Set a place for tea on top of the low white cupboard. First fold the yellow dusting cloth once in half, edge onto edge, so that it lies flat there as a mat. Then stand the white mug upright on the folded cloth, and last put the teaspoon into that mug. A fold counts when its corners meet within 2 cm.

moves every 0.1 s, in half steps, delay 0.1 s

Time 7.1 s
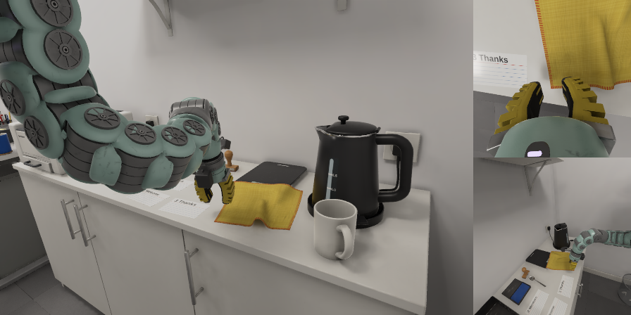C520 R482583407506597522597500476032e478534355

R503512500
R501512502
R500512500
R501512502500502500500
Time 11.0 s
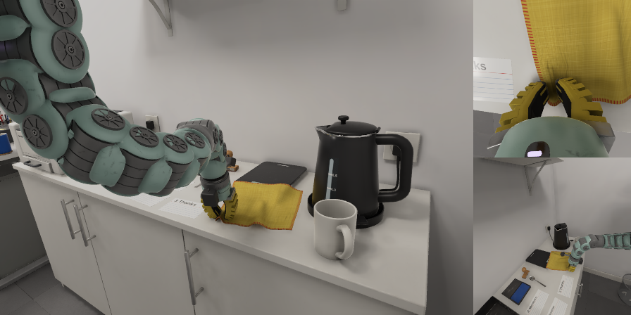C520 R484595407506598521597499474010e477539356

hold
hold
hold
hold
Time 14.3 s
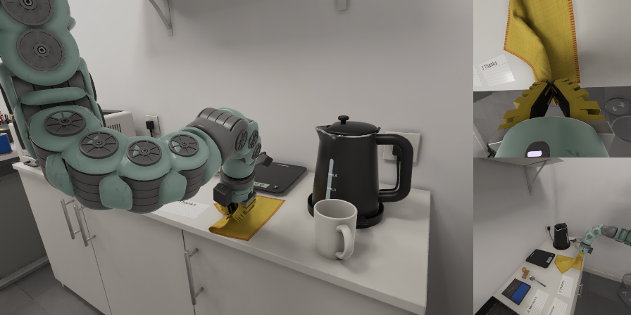C520 R493583389488593536578531446000e481534334

hold
hold
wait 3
R507510500505498507500
R515520497510496515500
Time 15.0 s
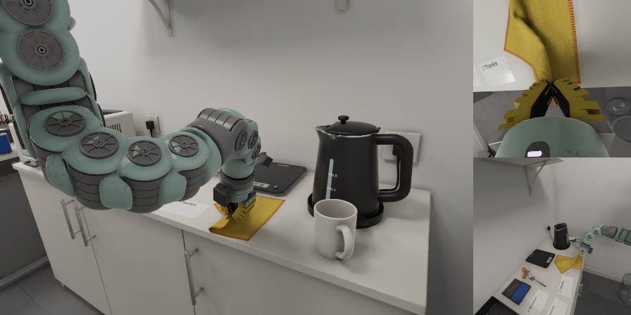C520 R493583389487593536578532446000e481534334

R521530495515496521500
R522530497516496523500
R519528499515498521500
R512520499512498516500
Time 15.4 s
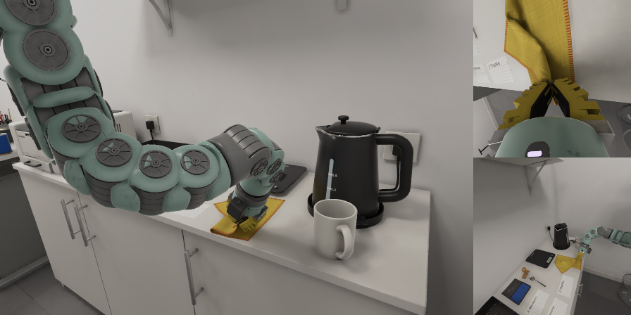C520 R498590388471584545572550452000e484540336

R507510500
hold
R500500500500500500500
hold
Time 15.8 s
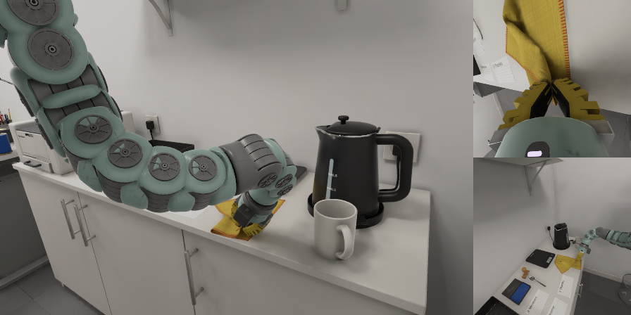C520 R498591388468582547571554454000e485541337

hold
R500500500500500500530
hold
hold
hold
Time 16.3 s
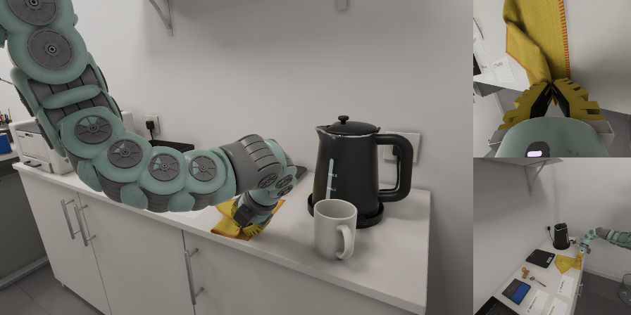C520 R498591388468582548570554454002e485541337

hold
hold
hold
hold
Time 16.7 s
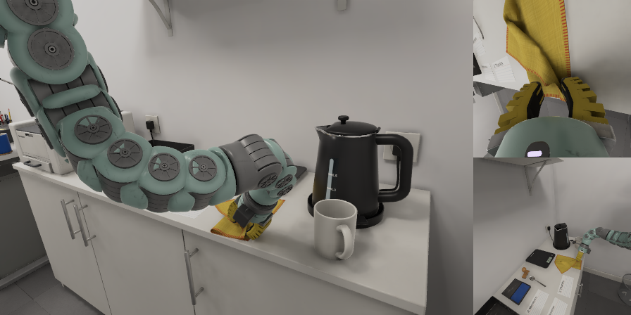C520 R498591388468582548570554454031e485541337

R503502498
R511498492
R521492485
R527482483
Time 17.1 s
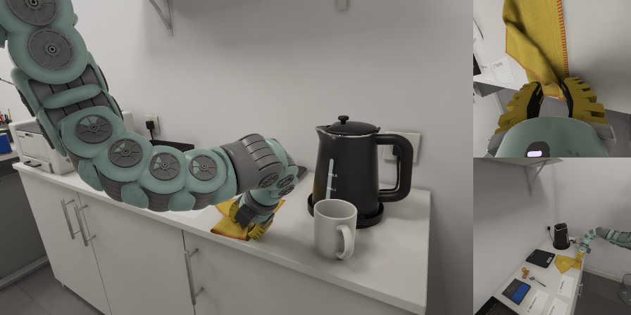C520 R500591387468582547570554454031e486541337

R524472485
R516458491
R506452498500498497500
R494466512500490493500
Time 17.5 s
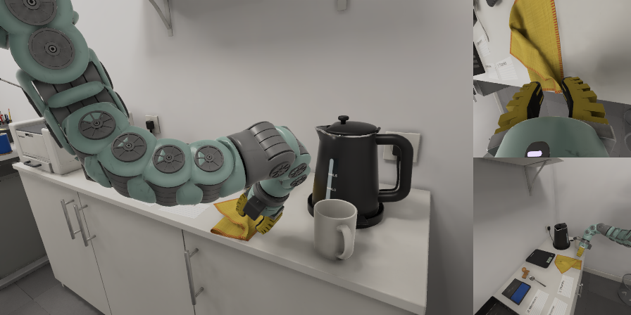C520 R504584384468582548571554454032e489538336

R483484527499480488500
R473496544497468482500
R468500555497458475500
R465504562497454472500
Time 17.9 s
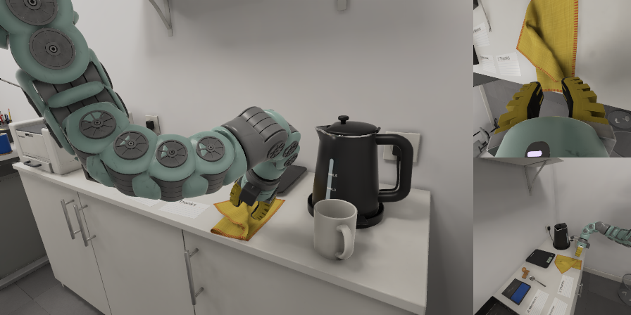C520 R499581392470587540585543470032e489535341

R464508563497454472500
R463510566499454471500
R463512566499454471500
R465512564499454471500
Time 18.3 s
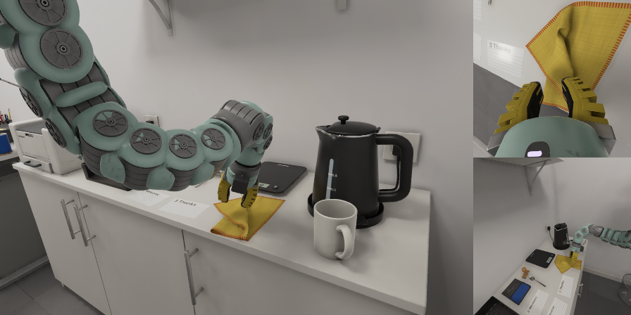C520 R493583404475592531596527497032e487536351

R464512563497454472500
R465510562497456472500
R467510558499458474500
R474508543499468478500
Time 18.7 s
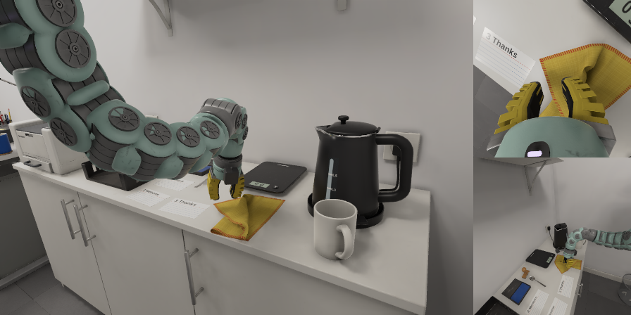C520 R485585418487597522594506532032e481536368

R481506528500478486500
R492504513500488493500
R498502504
hold
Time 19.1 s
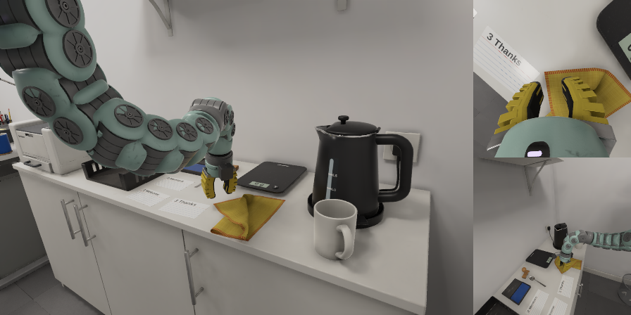C520 R482586422491597521590499543032e479535372

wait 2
R500502500
R500506500
R500510500
R500512500497502500500
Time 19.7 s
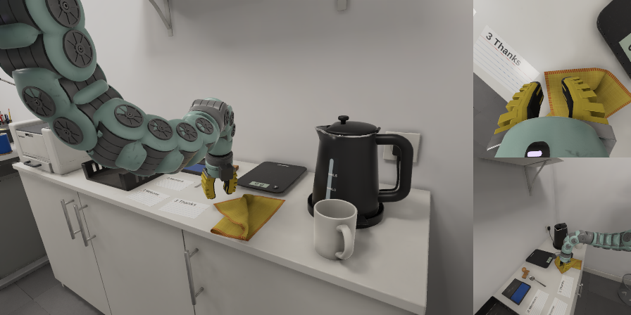C520 R482587422491597521591500542032e479536372

R500512500
R498510501500502500500
R500512500
R500512500
